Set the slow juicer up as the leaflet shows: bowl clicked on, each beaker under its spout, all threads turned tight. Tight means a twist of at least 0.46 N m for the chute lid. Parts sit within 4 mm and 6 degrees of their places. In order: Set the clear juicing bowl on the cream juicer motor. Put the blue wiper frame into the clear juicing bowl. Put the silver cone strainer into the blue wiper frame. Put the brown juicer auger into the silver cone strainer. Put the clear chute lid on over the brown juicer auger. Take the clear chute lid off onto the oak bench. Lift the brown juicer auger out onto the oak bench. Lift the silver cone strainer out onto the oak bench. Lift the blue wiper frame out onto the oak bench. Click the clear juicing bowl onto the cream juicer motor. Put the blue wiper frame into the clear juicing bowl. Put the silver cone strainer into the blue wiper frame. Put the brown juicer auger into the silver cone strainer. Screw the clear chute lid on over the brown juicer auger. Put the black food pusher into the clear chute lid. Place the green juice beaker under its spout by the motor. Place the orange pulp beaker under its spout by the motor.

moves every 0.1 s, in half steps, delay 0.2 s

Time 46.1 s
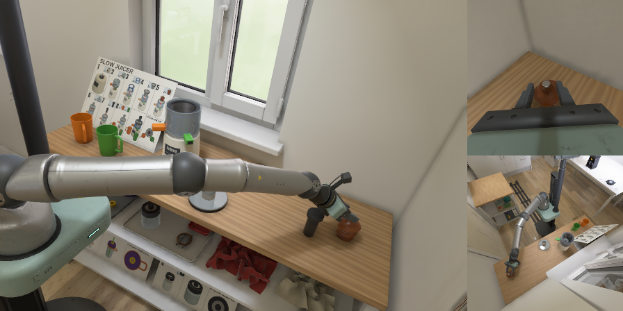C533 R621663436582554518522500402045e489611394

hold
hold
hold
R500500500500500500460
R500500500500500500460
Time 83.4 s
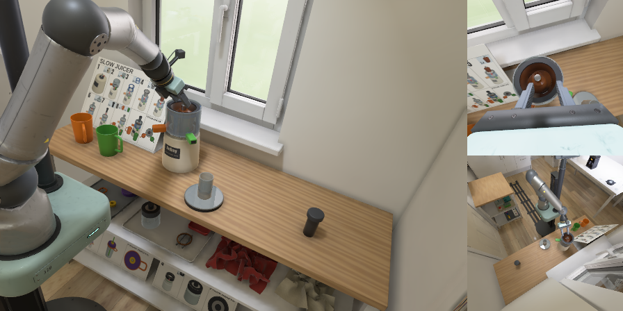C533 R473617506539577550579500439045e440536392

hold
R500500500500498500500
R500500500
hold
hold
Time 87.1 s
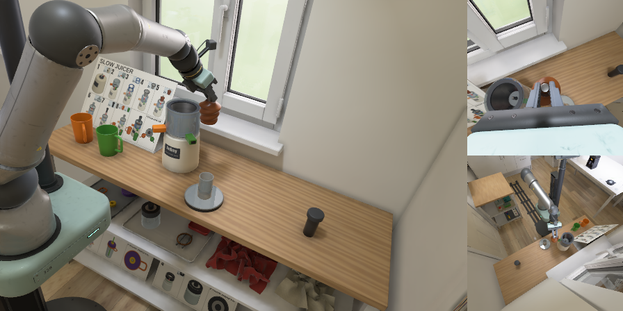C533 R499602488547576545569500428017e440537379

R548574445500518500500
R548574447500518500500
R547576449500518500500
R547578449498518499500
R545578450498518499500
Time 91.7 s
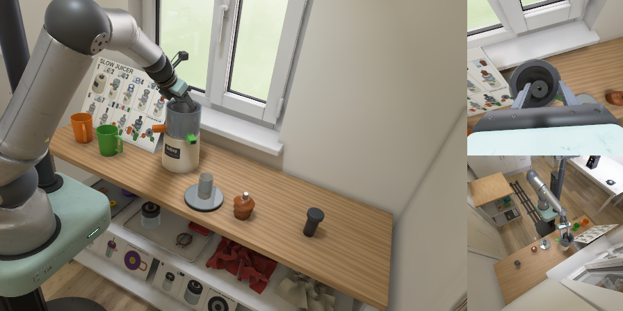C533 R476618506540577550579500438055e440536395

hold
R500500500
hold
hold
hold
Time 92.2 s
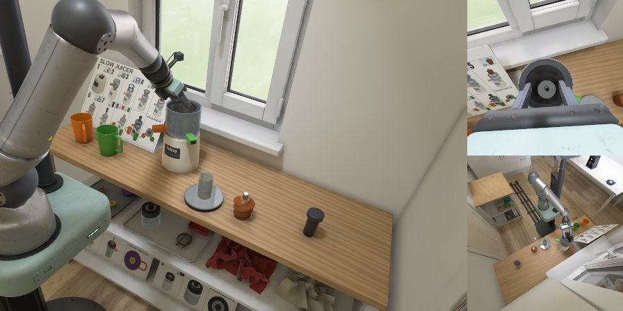C533 R473619510539577551579501439055e440537398

R506510508
R510522515
R510526517
R507522512
R505514505
R501504502500500500530
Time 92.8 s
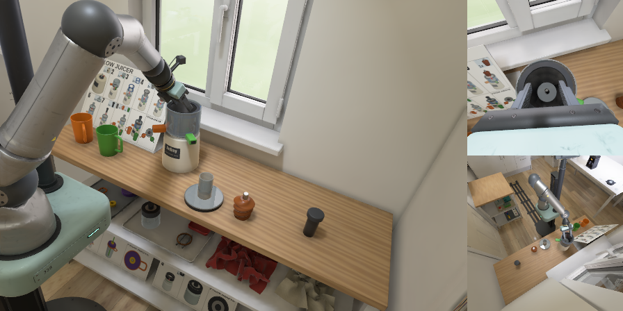C533 R474623512539577551579501439055e443539401

hold
R500498500
hold
hold
hold
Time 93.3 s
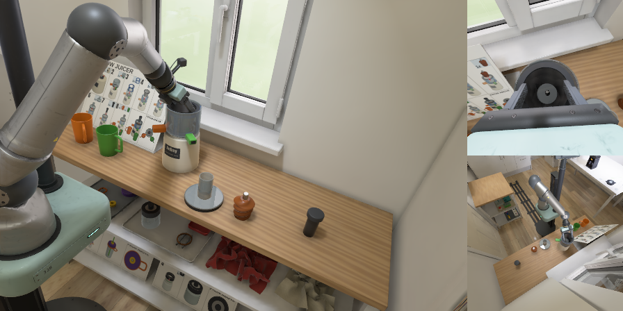C533 R475625513539577551579501439074e444540402

R500498500
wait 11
R500470500500500500535e499498487
R500440500e494492478
R500422500e490490475
R500418500
R500422500
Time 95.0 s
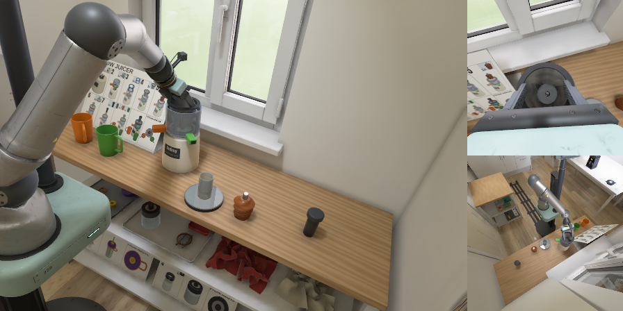C533 R475618513539577551579500439075e443539400

R502430499
R521448493
R542466482500502500500
R568480471500506500500
R587486464501508498500
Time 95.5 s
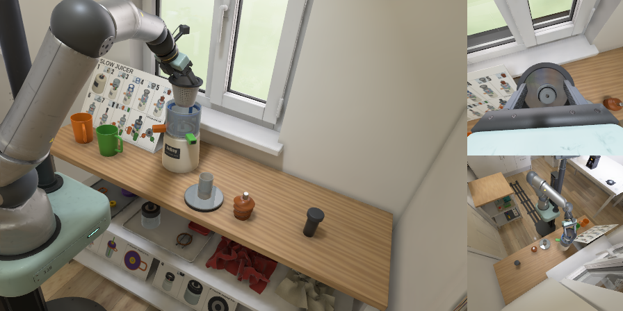C533 R477599512539577551579500439075e442537394

R596502458500512500500
R596518458500514500500
R592536461500516500500
R587550462500516500500e531522494
R580560466501514498500e532524496
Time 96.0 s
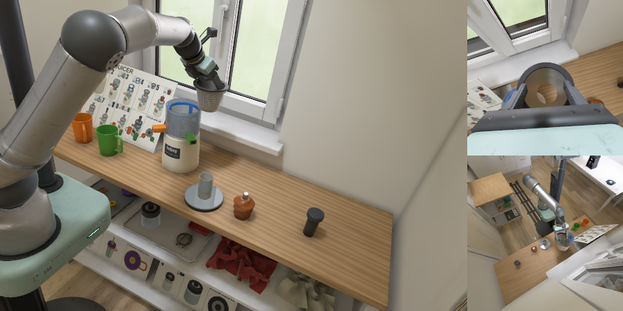C533 R500598502543577547574500432075e448541389

R574568466501514498500
R569574469500516500500
R566576470500516500500
R566578470500516500500
R564578470500516500500
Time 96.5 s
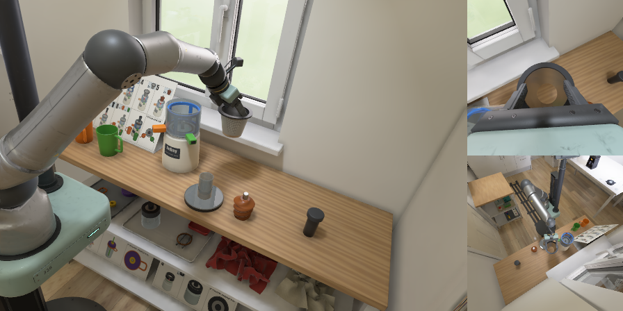C533 R522615493550577540563500422075e457548389

R564578470500514500500
R564578470501514498500e536540512
R564580472501516498500e538544514
R562580471500516500500
R559582473500514500500
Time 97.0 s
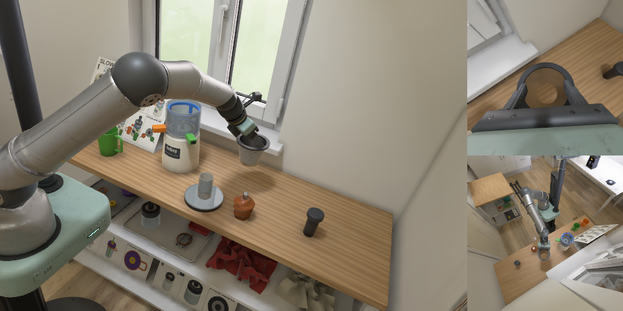C533 R541637484555577533551500414075e466557393

R557580474500510500500
R549570478500506500500
R538556483501504498500
R519536491
R505520497
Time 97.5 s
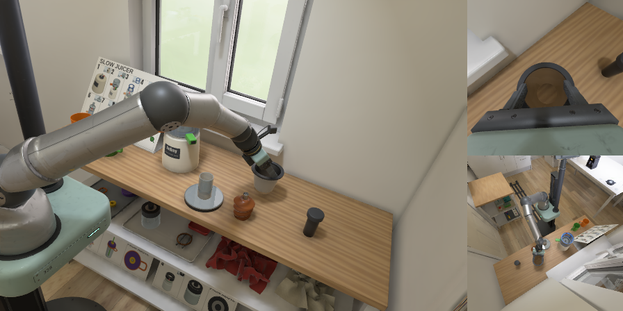C533 R557660477558577526541500409075e476571397

R500512500
R500506500
R500502500
hold
hold
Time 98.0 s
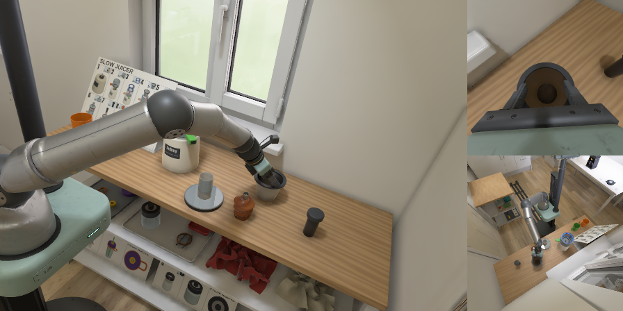C533 R559666476559576526540500408075e478575398

hold
hold
R500502500500500500490
R500502500500500500490
R500502500498500499491
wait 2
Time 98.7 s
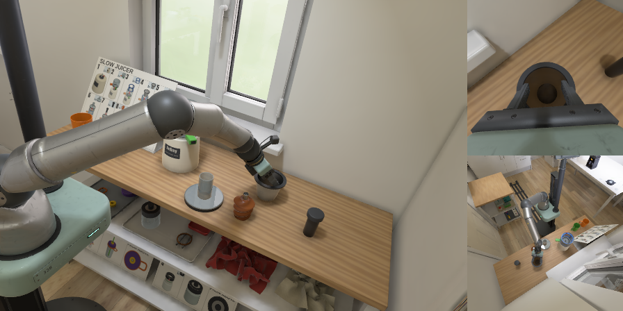C533 R559666476559576526540500408063e478575398

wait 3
R494470498e494486486
R484440500
R461424508502496501500
R443422520499490502500
R429424524499488502500
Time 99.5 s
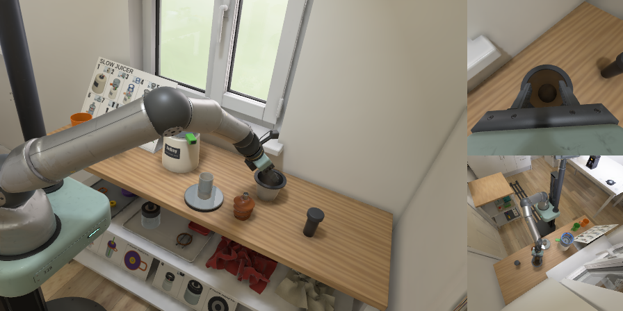C533 R558659476559576526540500408056e476571396

R424430529500484500503
R418434534500482500500e461452483
R418436536500482500500e463458484
R418438534500484500500
R416440535499484502504
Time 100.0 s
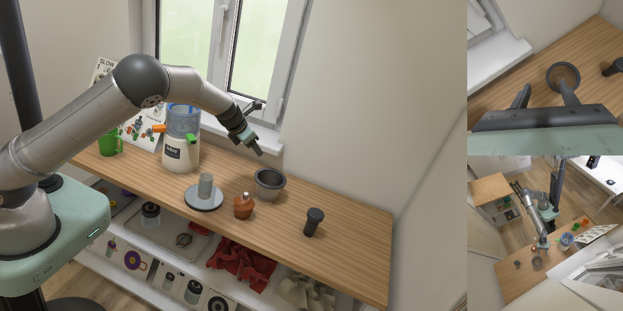C533 R538639483555576533552500414059e465556392

R414442535499482502500
R411446536500482500500
R408452539500482500500
R406460541499482502503
R404474540499484502500e474482503
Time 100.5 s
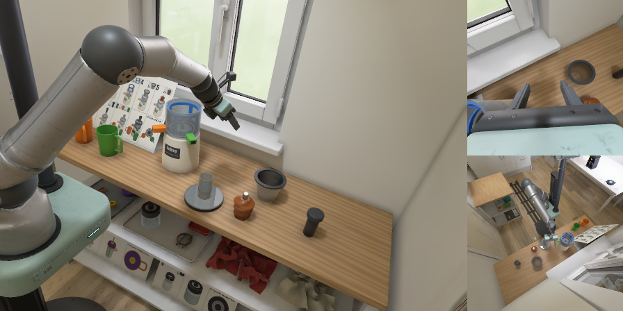C533 R514622492549576542565500424063e453545390

R402486542500484500500
R401504543500484500500
R403516544500486500500
R420522536500490500500
R439522527
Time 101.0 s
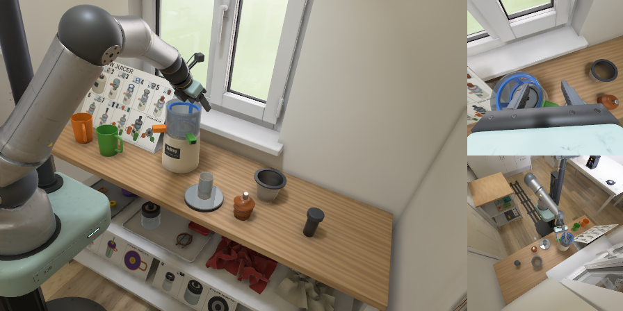C533 R487617504542576549576500435066e444539393

R467516516499498502500
hold
R500500500
hold
hold
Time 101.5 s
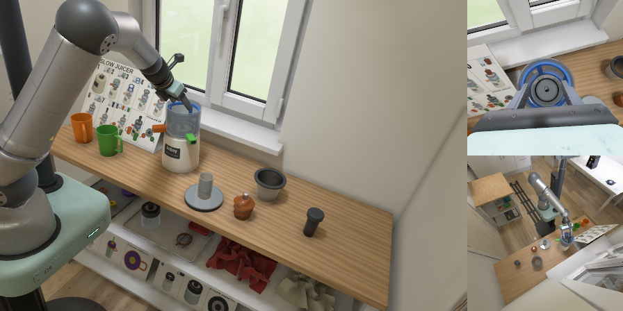C533 R473621510539577551579500439066e441538399

hold
R507510506
R511520513
R511524513
R506520510
